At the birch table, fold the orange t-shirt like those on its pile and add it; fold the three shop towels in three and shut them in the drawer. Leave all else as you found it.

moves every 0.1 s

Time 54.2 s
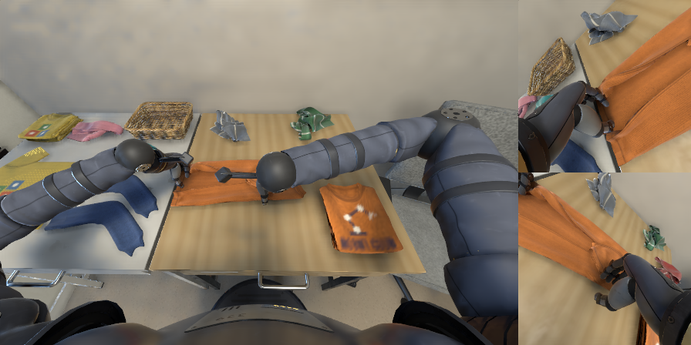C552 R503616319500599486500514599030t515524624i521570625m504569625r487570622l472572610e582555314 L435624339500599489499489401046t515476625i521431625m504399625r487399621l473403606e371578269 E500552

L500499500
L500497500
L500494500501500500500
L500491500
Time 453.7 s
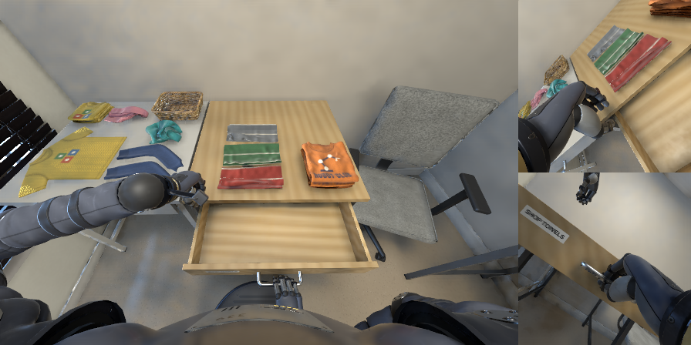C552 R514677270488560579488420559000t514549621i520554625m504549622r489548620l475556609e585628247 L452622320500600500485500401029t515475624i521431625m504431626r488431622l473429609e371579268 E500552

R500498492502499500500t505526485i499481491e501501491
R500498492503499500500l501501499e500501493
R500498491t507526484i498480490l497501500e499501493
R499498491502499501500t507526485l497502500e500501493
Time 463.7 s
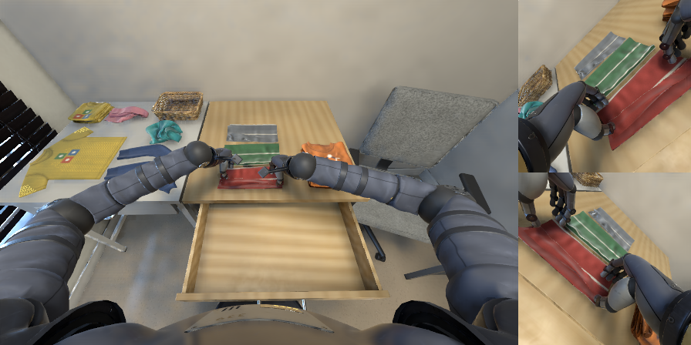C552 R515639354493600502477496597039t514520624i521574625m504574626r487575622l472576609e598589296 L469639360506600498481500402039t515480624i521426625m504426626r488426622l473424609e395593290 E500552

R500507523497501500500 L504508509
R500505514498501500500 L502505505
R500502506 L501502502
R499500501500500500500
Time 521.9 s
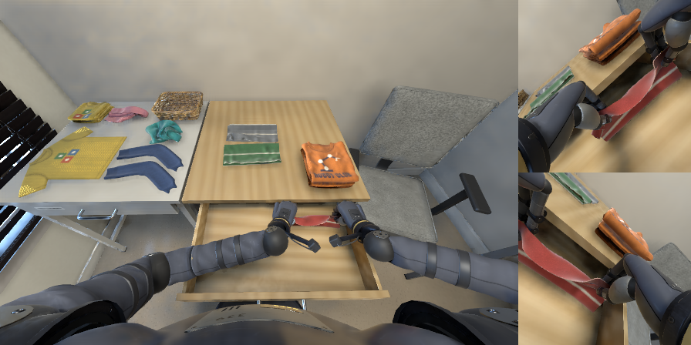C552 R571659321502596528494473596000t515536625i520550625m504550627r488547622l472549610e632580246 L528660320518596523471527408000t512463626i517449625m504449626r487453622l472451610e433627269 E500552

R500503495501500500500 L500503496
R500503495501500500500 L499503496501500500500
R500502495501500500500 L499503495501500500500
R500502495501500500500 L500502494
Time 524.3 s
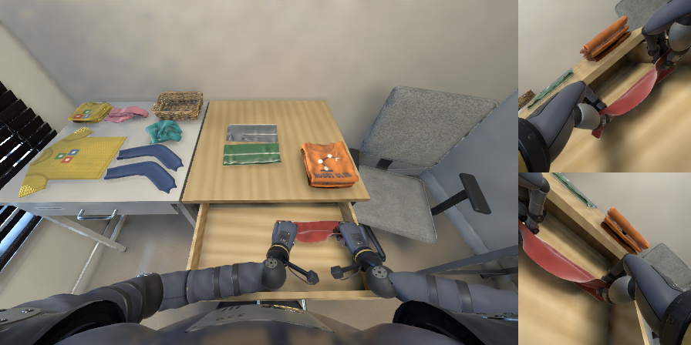C552 R571667308500592539494461592000t515536625i520550625m504550627r488547622l472549610e631584239 L528668307522592533472539412000t512463626i517449625m504449626r487453622l472451610e430631258 E500552

R500503496501500500500 L500503495
R500504496501500500500 L500504495501500499500
R500504496502500500500 L500504495501500499500
R500504495 L499504496501500500500
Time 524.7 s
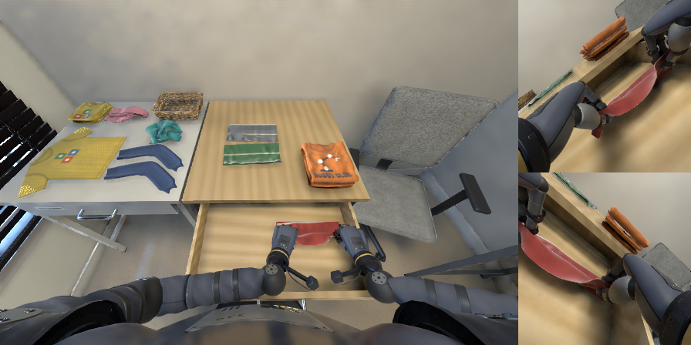C552 R571668306500591541494459591000t515536625i520550625m504550627r488547622l472549610e630585238 L529669305522591535472541413000t512463626i517449625m504449626r487453622l472451610e430631256 E500552

R500503495501500500500 L500503496501500500500
R500503496501500500500 L500503495501500500500
R500503496501500500500 L500503495502500499500e499500499
R500504495501500500500 L499504496
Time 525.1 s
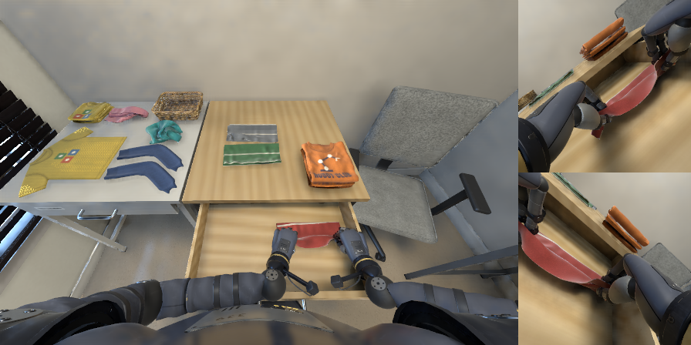C552 R571670304500590543494457590000t515536625i520550625m504550627r488547622l472549610e630586238 L529671303523590537473543414000t512463626i517449625m504449626r487453622l472451610e430631255 E500552

R500504495501500500500 L499504496501500500500
R500504495501500500500 L500504495501500500500
R500504496501500500500 L500504496
R500504496501500500500 L500504496501500500500
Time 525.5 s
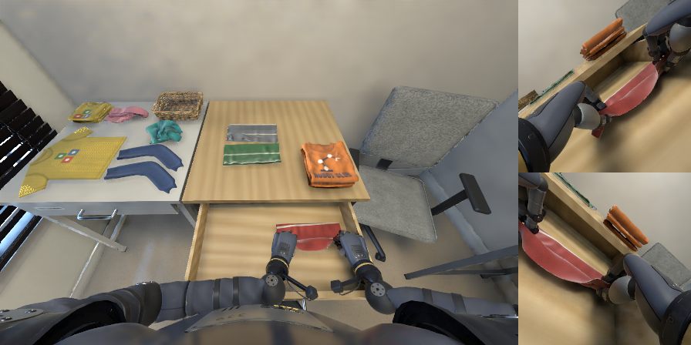C552 R571672302500590544494456590000t515536625i520550625m504550627r488547622l472549610e629587237 L528672302523589539473544414000t512463626i517449625m504449626r487453622l472451610e430632254 E500552

R500503496502500500500 L500503496
R500504496 L500503496501500499500
R500504495501500500500 L500504495
R500504495501500500500 L500504495501500500500
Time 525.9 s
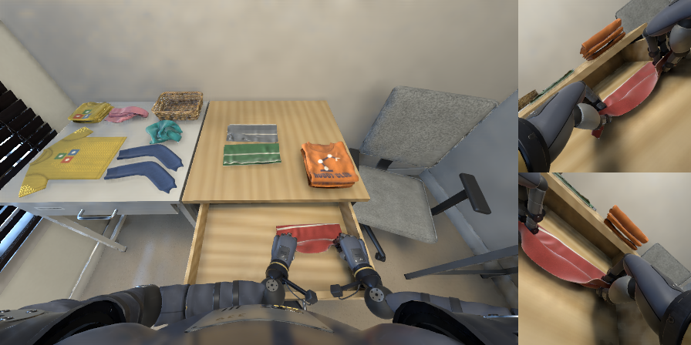C552 R571673300500589546494454589000t515536625i520550625m504550627r488547622l472549610e629588236 L529674300524589540473545415000t512463626i517449625m504449626r487453622l472451610e430632252 E500552

R500503496501500500500 L500504496501500500500
R500502498 L500503497501500500500
L500501499
hold
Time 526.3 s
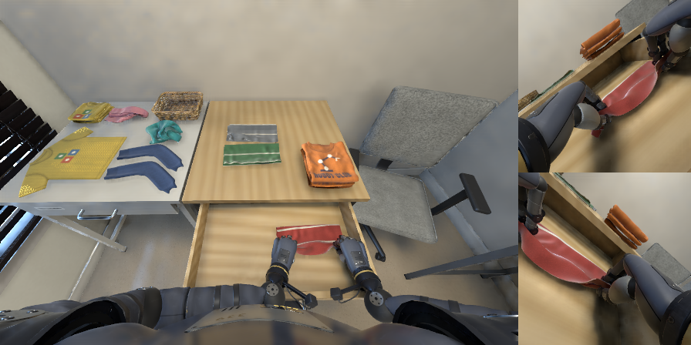C552 R571674299500588547494453588000t515536625i520550625m504550627r488547622l472549610e629589235 L529675299524588541473547416000t512463626i517449626m504449626r487453622l472451610e430632251 E500552

hold
hold
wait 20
R499500500498500500500t503523491i500488495m501492496 L500500500498500500500t505474490i503515494r500499500l500499500
R499500499497500500500t502513495i501498499m500501498r499508501l499506501 L500499499496500501500t504486495i503506498m500499498r500492501l499493501
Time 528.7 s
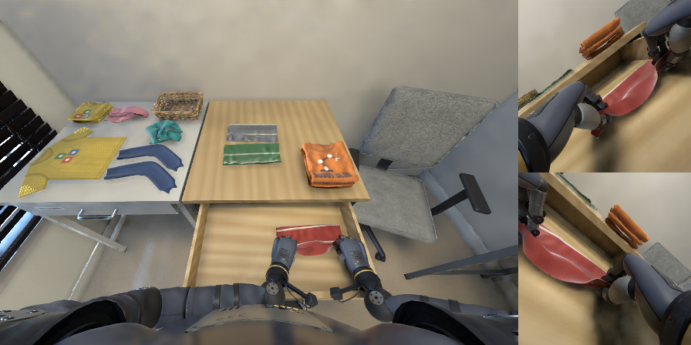C552 R571674299500589545494455589000t515536625i520550626m504550627r488548622l472549610e629589235 L529675298523589539473545415000t514463626i523449626m504449626r487453622l472451610e430632251 E500552

R500500500496500500500t501495499i502514502m500512500r499521502l498518501 L500499499496500501500t502505499i502485502m500490499r498476503l498481501
R500500500495500499500t500483499i501523500m500521500r499524501l499526500 L500500500496500501500t500518499i498479500m500478499r499477500l500474500
R500500500495500499500t500479500i500523499m500517499r501519499l501521499 L500500500496500501500t501522499i499478499m501480500r501485499
R500500500496500500500t499486500i500514498m500513499r501510498l502511499 L500499499496500501500t500515500m501485500r502493498
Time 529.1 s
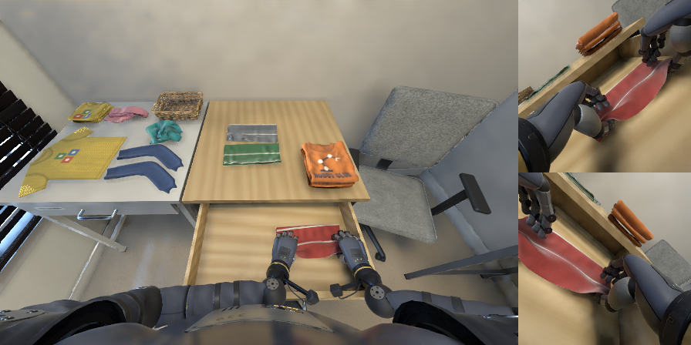C552 R571674299501592539494461592036t515520624i521573626m504570625r487573622l471575610e629587236 L529675298522592534472539412035t515478624i521428626m504428625r487429623l471425610e431632251 E500552

R500500499496500500500t500495500i500505499m500507499l502504499 L500499499496500502500m500494500r501494499l501496499
R499500499495500500500 L500500499496500502500t500503500i500499500m500498500r500496499
R499500500495500500500 L500500499496500501500t500503500
R499500500496500499500 L500500500496500501500
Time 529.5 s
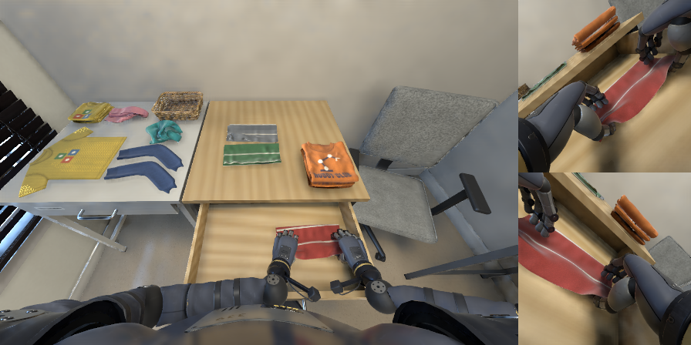C552 R571675299501595532494468594042t515518624i521575625m504575625r488575622l473577609e630586237 L528675297520594528471532410042t515482624i521425625m504424625r487425622l472422609e431632252 E500552

R500500500496500499500 L500500500496500501500
R500500499496500500500 L500500499496500501500t499500500
R500500499496500500500 L500500499495500501500t500499500
R500500500496500499500 L500499499496500501500e502499506
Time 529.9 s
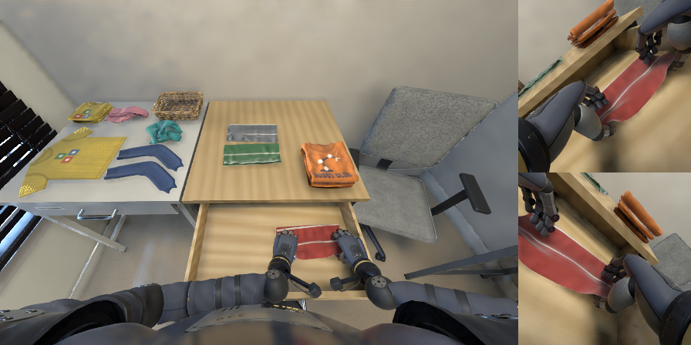C552 R571675298502596526494474596042t515518624i521575625m504575625r488575622l473577609e630585238 L528675297518596521471526408043t515482624i521425625m504424625r487425621l472422609e432632253 E500552

R500500500497500499500 L500499500498500501500
R499500500499500500500
hold
hold
R501501497498500500500 L499501497498500500500
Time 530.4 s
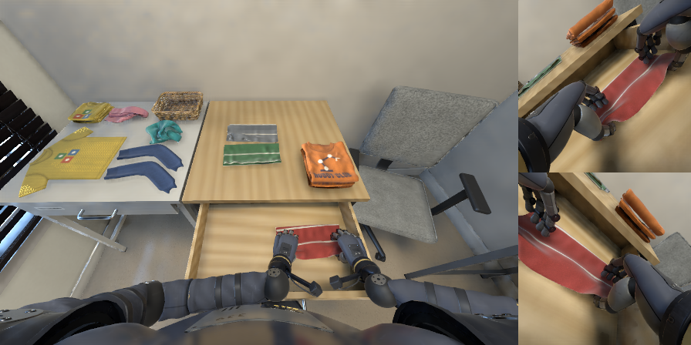C552 R570675298502597525494475597042t515518624i521575625m504575625r488575622l473577609e630585238 L528675297517596520471525408042t515482624i521425625m504424625r487425621l472422609e432632254 E500552

R501502495496500500500 L499502495496499501500
R501502493494500499500 L499502493494499502500
R500502491492500499500 L500502491492500503500
R500501491491500500500 L499501490492500503500
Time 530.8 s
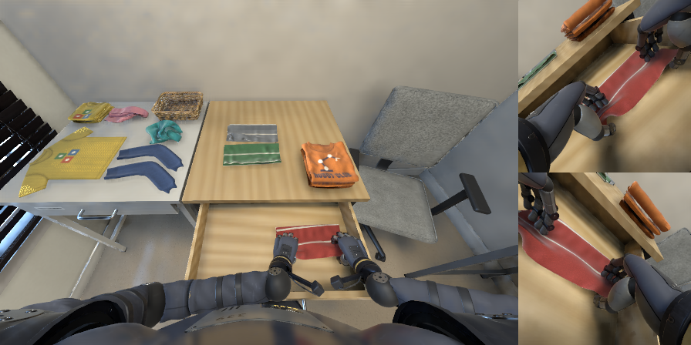C552 R571676295503599516494484599042t515518624i521575625m504575625r487575622l473577609e631583239 L528676293514598511471515406042t515482624i521425625m504424625r487425621l472422609e433632253 E500552

R501499491492500500500 L498499490493500502500
R500496490494499500500 L498497490494499502500
R499494490495499500500 L498494489496499503500
R498491493497499501500 L498490492497499502500
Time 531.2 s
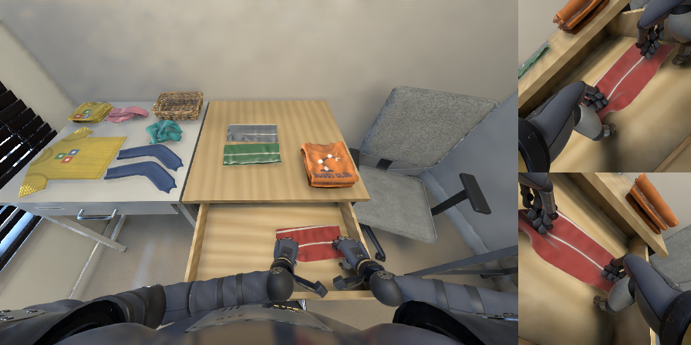C552 R571675290502600506493494600042t515518624i521575625m504575625r488575622l473577609e632580239 L527675288511599503472506404042t515482624i521425625m504424625r487425621l472422609e434632252 E500552

R498489496498499501500 L497488495498499502500
R498487498498498501500 L496487498499499501500
R498486500 L496486501
R497486501500499501500 L495486501e498499505
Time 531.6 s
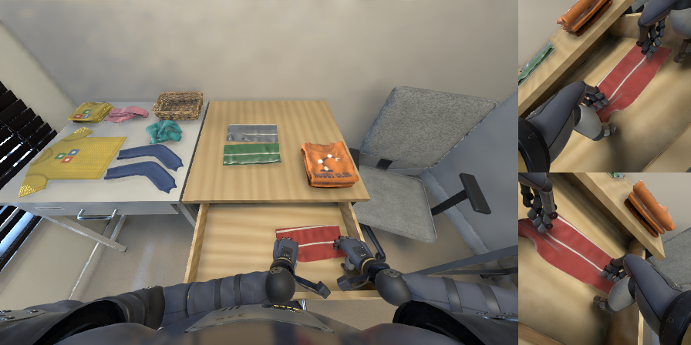C552 R570669289501600503491497600042t515518624i521575625m504575625r488575622l473577609e634575239 L525669287509600501473503404042t515482624i521425625m504424625r487425621l472422609e434632252 E500552

R497487501500499502500 L495486501500499500500e497499505
R497487501 L495487501
R497487501500499501500 L495488501
R497487501 L494488501
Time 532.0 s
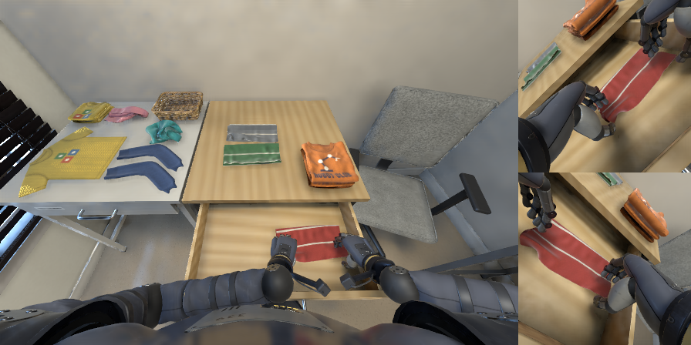C552 R568663289499600503489496599042t515518624i521575625m504575625r488575622l473577609e635571239 L523663288510600501474504404042t515482624i521425625m504424625r487425621l472422609e433632253 E500552

R496487502500499501500 L493487502
R495488503500498501500 L493488503500499500500
R493489505 L493489504
R492490506500499501500 L493490506
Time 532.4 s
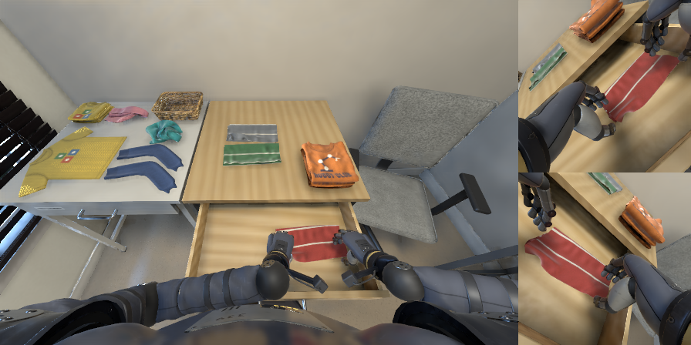C552 R566658291498600503487496599042t515518624i521575625m504575625r488575622l473577609e636569240 L520658289510600501475504403042t515482624i521425625m504424625r487425621l472422609e431632254 E500552

R492491507 L493490507
R492492508499499501500 L493491507
R491491508 L493492508
R491492508500499501500 L494492508500499500500
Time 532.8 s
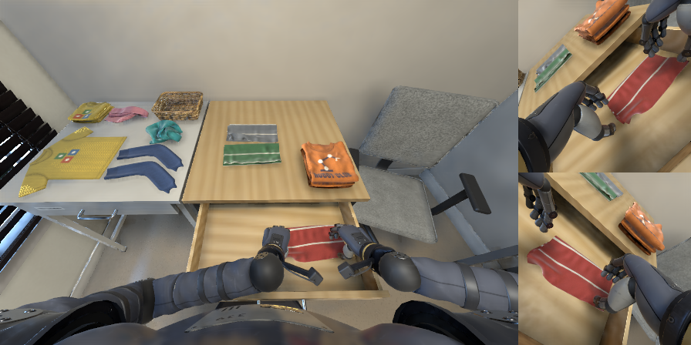C552 R562654294496600502486497599042t515518624i521575625m504575625r488575622l473577609e635570241 L517654292510600501475503403042t515482624i521425625m504424625r487425621l472422609e429631256 E500552

R492493509 L494493508
R491493509500499500500 L493493508e495497508
R491492509500499500500 L493493509
R491493509500499501500 L493493509
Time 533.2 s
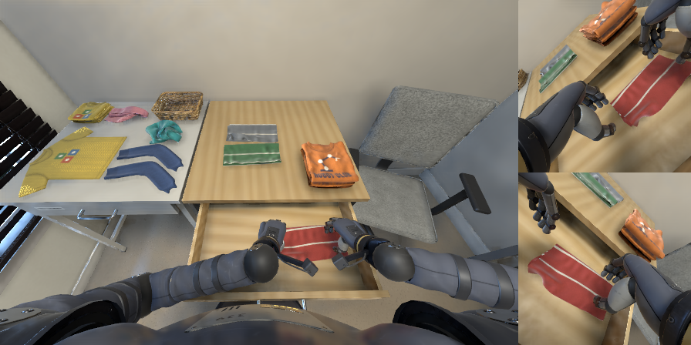C552 R559650298496600502485497599042t515518624i521575625m504575625r488575622l473577609e634573243 L514650296510600501475504403042t515482624i521425625m504424625r487425621l472422609e428630259 E500552

R491493508 L493494508
R493495506500499500500 L495495507
R495496505e500501507 L497496504
Re500499505 L498497502
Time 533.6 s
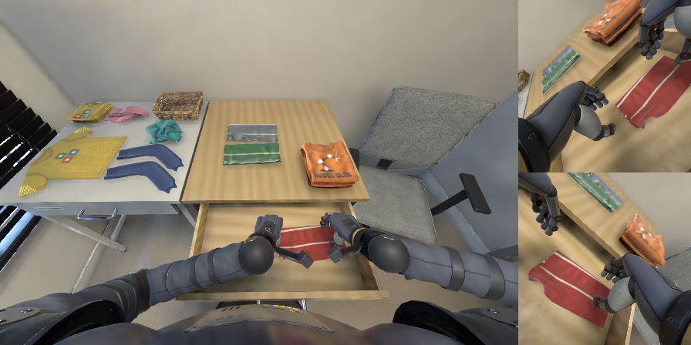C552 R555648301495600502483497599042t515518624i521575625m504575625r488575622l473577609e633575246 L512648299510600501475503403042t515482624i521425625m504424625r487425621l472422609e426629260 E500552

L499499501
hold
hold
R495496502t500496500i500505500m500505500r500505500l500505500 L496496502t500504500i500495500m500496500r500495500l500496500
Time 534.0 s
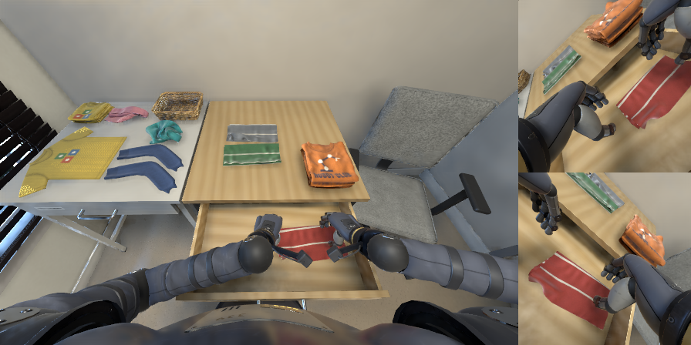C552 R555648301495600502483497599042t515518624i521575625m504575625r488575622l473577609e633575246 L512648299510600501475504403042t515482624i521425625m504424625r487425621l472422609e426629260 E500552

R490491505500499501500t500490500i500510500m500510500r500511500l500509500 L491491505499499500500t500510500i500489500m500490500r500489500l501492500
R485486509499499501500 L486487508
R481484512499499500500 L482485511499499501500
R479485514499499500500l500502500 L480485515l500498500
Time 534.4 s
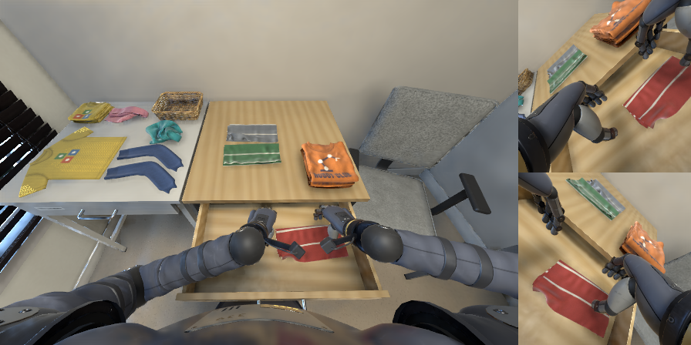C552 R549643305494600501482498598061t515509624i521585625m504585625r487586622l472586609e631580251 L506643303509600500477502403061t515491624i521415626m504415625r487414621l473414609e423628263 E500552

R479486516499499501500l500502500 L480486517499500501500l500497500
R479488518499499501500 L480488517498500501500
R479490518498498500500 L480490518e485491511
R479492519 L479492520499499500500e484490510
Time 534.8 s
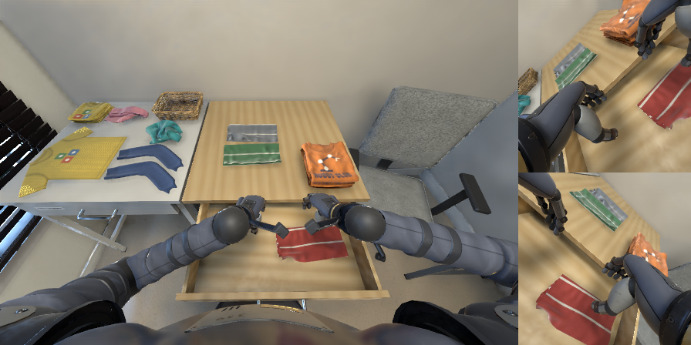C552 R540637312493600499480500598062t515508624i521585625m504585625r487586622l472588609e625588261 L497637310508600498477500403063t515492624i521414625m504415625r487414621l473411609e417624267 E500552

R478493520499499500500 L479493520499499500500e485491508
R478494520499500500500 L480494520499499501500e486491507
R479495521499500500500 L480496521499499501500
R480496521 L480496522499499501500
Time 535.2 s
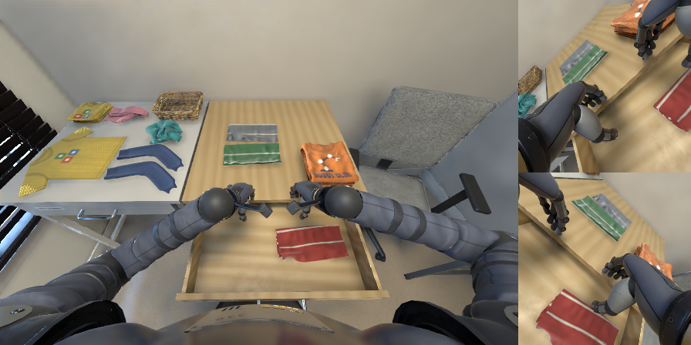C552 R530635321493600497479502598062t515508624i521585625m504585625r487586622l472588609e615595272 L488635319507600497478498402063t515492624i521414625m504415625r487414621l473411609e410620270 E500552

R480497522499500500500 L480496522499499501500
R481497523499500500500 L481497523499499500500
R482497524499499500500 L483497524499499500500
R485497525 L484498525499499501500
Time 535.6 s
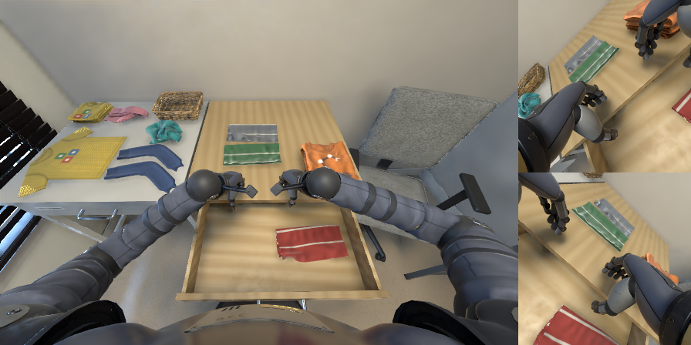C552 R522633331493600495478504598062t515508624i521585625m504585625r487586622l472588609e606598282 L480633330507600495480496402063t515492624i521414625m504415625r487414621l473411609e406616273 E500552

R487498526499500499500e483497520 L486498526499499501500
R491499528 L489499527
R494500529499500500500 L492500529499499500500
R496501529 L494501529
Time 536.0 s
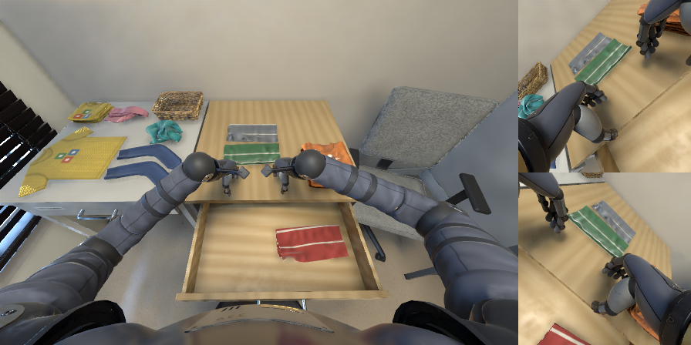C552 R517633344494600493478506597062t515508624i521585625m504585625r487586622l472588609e599596290 L474633342506600493481494402063t515492624i521414625m504415625r487414621l473411609e405613278 E500552

R497502529499500500500 L496502528499500501500
R498503529 L496503528
R498503530500500500500 L496503528500500500500
R498504530 L496504528
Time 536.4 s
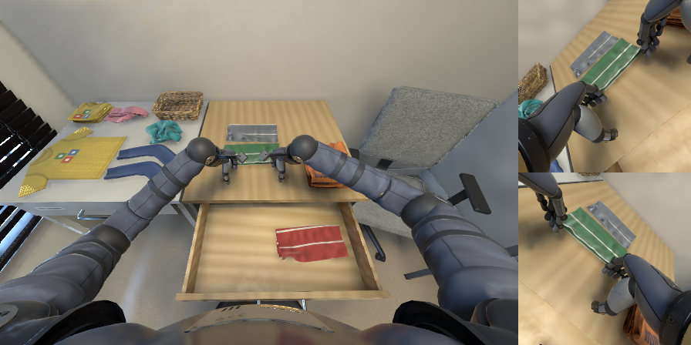C552 R516634357494599491478507597062t515508624i521585625m504585625r487586622l472588609e593595295 L472634355505599491481492402063t515492624i521414625m504415625r487414621l473411609e408610283 E500552

R498504529500500500500 L496504528500500500500
R498505529 L496505528499500500500
R498505529499500500500 L497505528
R499507529 L498507528500500500500
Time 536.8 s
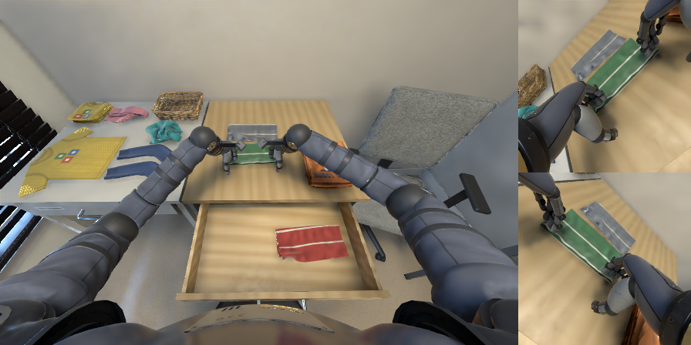C552 R515637370495599490478509597062t515508624i521585625m504585625r487586622l472588609e586594300 L471637367505599490481491402063t515492624i521414625m504415625r487414621l473411609e413608289 E500552

R499508528500500500500e484493511 L498509527499500500500
R499513524500500499500 L498513524
R499518519 L499517519500500501500
R500518512500500500500 L499518511
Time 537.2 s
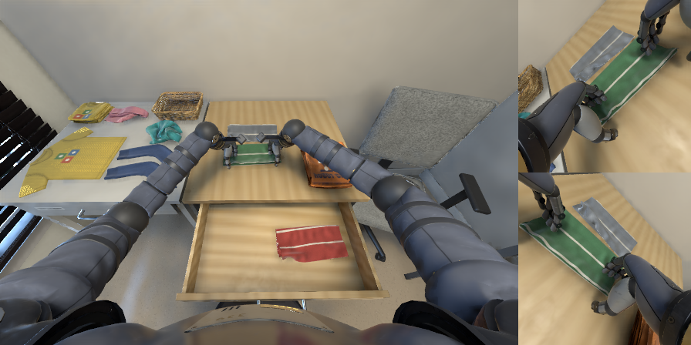C552 R515643381495599489478510597062t515508624i521585625m504585625r487586622l472588609e578592304 L470643378504599488481489403063t515492624i521414625m504415625r487414621l473411609e418605294 E500552

R500515505 L500514505
R500508501 L500508501
hold
L500500500
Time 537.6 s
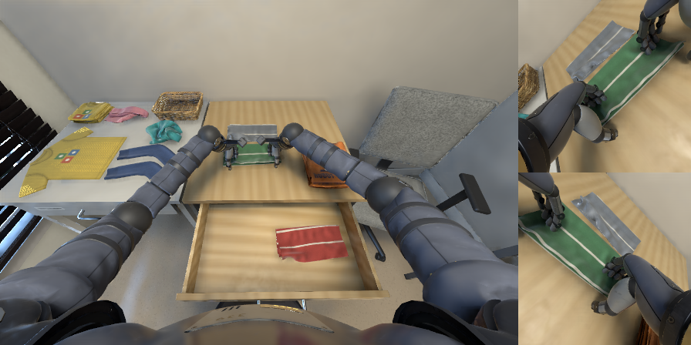C552 R515647383495599489478510597062t515508624i521585625m504585625r487586622l472588609e576594304 L470647379504599488481489402063t515492624i521414625m504415625r487414621l473411609e419606294 E500552

hold
hold
R500501500 L500501500
R500502500 L500502499
R500503500 L500503499
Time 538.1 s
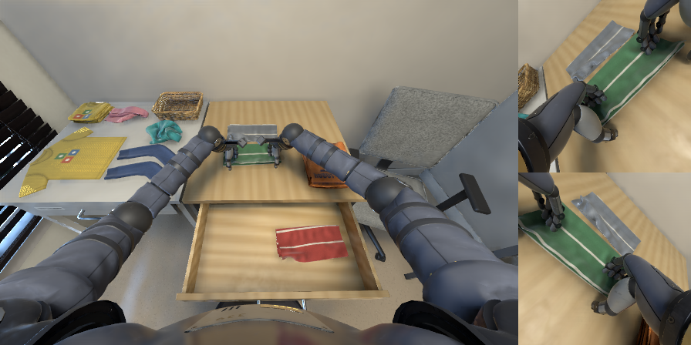C552 R515647383495599489478510597062t515508624i521585625m504585625r487586622l472588609e576594304 L470647379504599489481490402063t515492624i521414625m504415625r487414621l473411609e420606294 E500552

R500503500 L500504500
R500503500 L500505500
R500503499 L500505499
R500504496m500501501 L500504496
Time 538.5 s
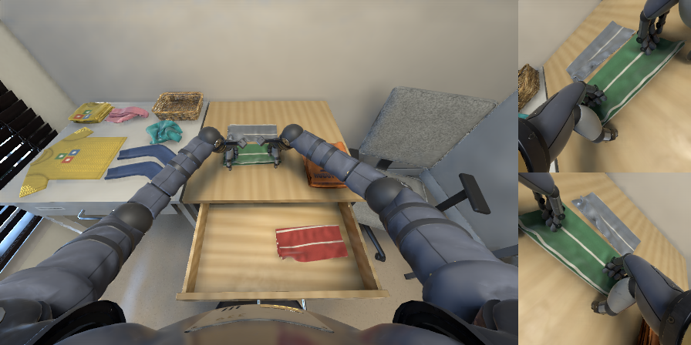C552 R515647383495599490478509597062t515508624i521585625m504585625r487586622l472588609e576594304 L470648380504599490481491402062t515492624i521415625m504415625r487414621l473411609e420606294 E500552

R501504492m500501501 L500504492
R501504486m500501501 L500505487
R501505482 L499505484i500501500
R501505481 L499505482
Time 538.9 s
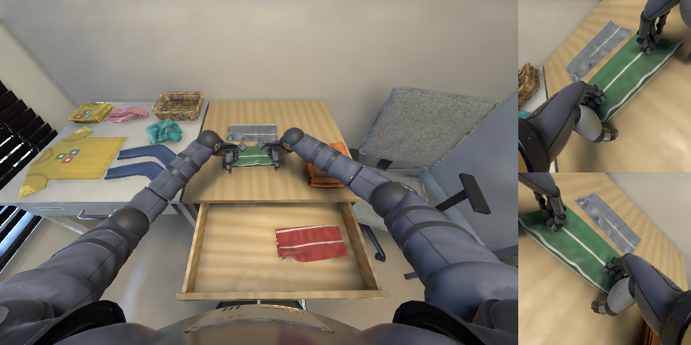C552 R515647378495599490478508597063t515508624i521585625m504587625r487587622l472588609e579596302 L470648375504599490481491402063t515492624i521414625m504414625r487414621l473411609e417608291 E500552

R501505481 L500505482498500499500m499500501
R501505482m500498501 L500505483
R501505481 L500505483
R501505481 L500505482m500501501
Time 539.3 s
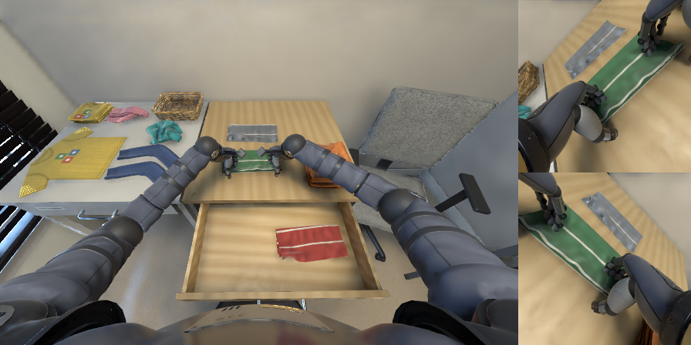C552 R515647370495599491478508597063t515508624i521585625m504587625r487587622l472588609e584598298 L470648368505599490481492402063t515492624i521415625m503413625r487414621l473411609e414611287 E500552

R501505481 L499505482498500500500m500502501
R501505481498501499500m501497500 L499506482
R501505481m501497500 L500505482499500500500m501503501
R501505481499500500500m500497501 L500505482
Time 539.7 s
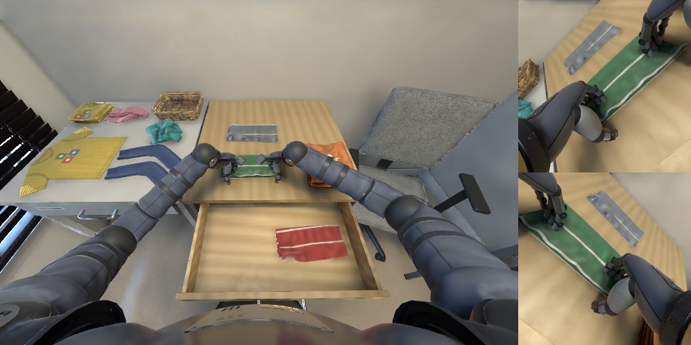C552 R515648363495599491479508597063t515508624i521585625m504586625r487586622l472588609e587600295 L470648361506599492481493402063t515492624i521415625m504413625r487414621l473411609e411613282 E500552

R502504481 L500505482
R501504480 L500505482m500503501
R501505481 L499505482
R501505481499500500500 L499505482499500500500
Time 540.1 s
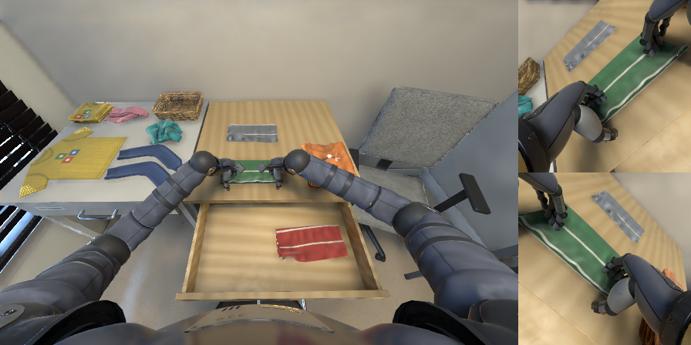C552 R515647355495600492479507597062t515508624i521585625m504585626r487586622l472588609e591602291 L470648354506599492481493402063t515492624i521415625m504414626r487414621l473411609e408615277 E500552

R500505481 L500505482m500502500
R501505481 L500505482
R501505480499500500500 L500505482499500500500
R501506480502500500500 L500505482502500500500
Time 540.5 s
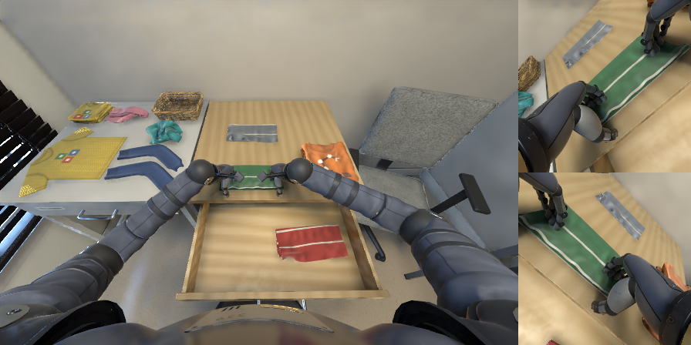C552 R515648347494600493479505598062t515508624i521585625m504585626r487586622l472588609e594603287 L471648347506600493481495402062t515492624i521415625m504415625r487414621l473411609e405616272 E500552

R501506481504500501500m500499500 L500506482504500499500m499501501
R501507483507500502500 L499507483507500498500
R501507486510500503500 L499507485510500498500
R501507488511500503500 L499507487511500498500
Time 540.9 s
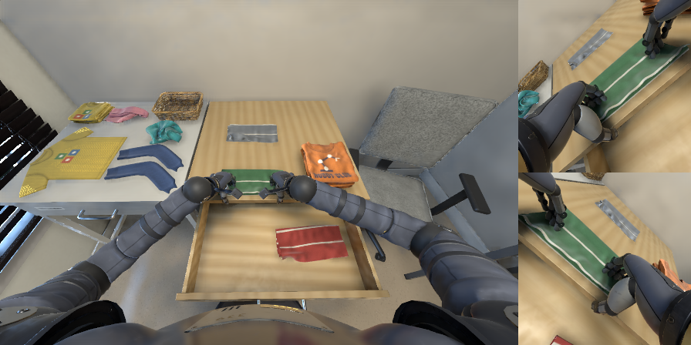C552 R515649341491599506478492597063t515508624i521585625m504586625r487586622l472588609e598607280 L470649341509599507481508402063t515492624i521415625m504414626r487414621l473411609e401618262 E500552

R501506490512500503500 L500507490511500498500m500502500
R501506491512500503500 L500507491512500498500
R501506491512500503500 L500506491512500497500
R501506492512500502500 L500506492512500497500m501503500
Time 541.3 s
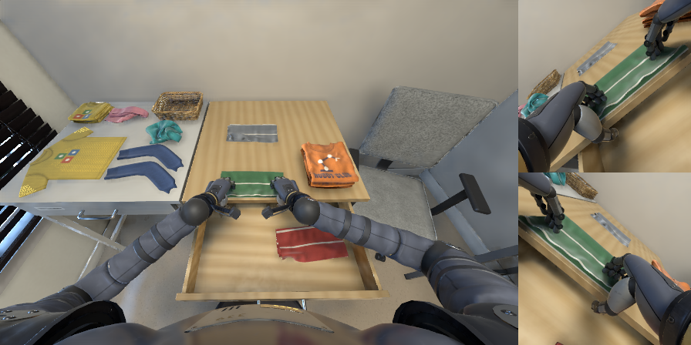C552 R515651338487596525479473594063t515508624i521585625m504586626r487586622l472588609e601611270 L471651337512596525482527406063t515492624i521415625m503414626r487414621l473411609e398620250 E500552

R500506492512500503500 L500506493512500498500
R500505492512500503500m500498499 L500505493513500498500m501503499
R501505493513500503500 L500505493513500497500
R500505494513500503500 L500505493513500497500
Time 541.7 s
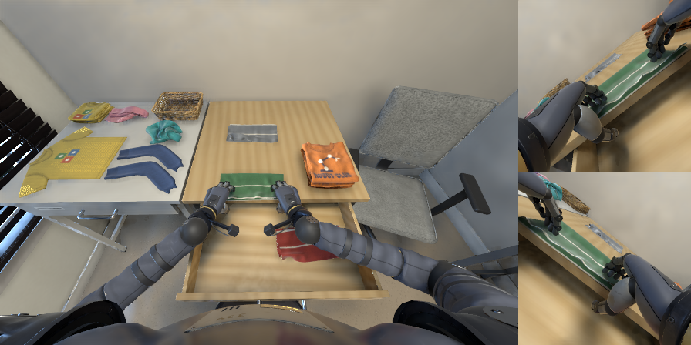C552 R515652335483589543481455587062t515508624i521585625m504584625r487586622l472588609e602615260 L471653335516589543483546413062t515492624i521415625m504416625r487414621l473411609e400623237 E500552

R500505493513500503500m500501500 L500505494513500497500m499500500
R500505494513500503500 L500506494513500497500m500498500
R500504494513500503500 L500506494513500498500
R500504494513500503500 L501506494513500498500m500498500
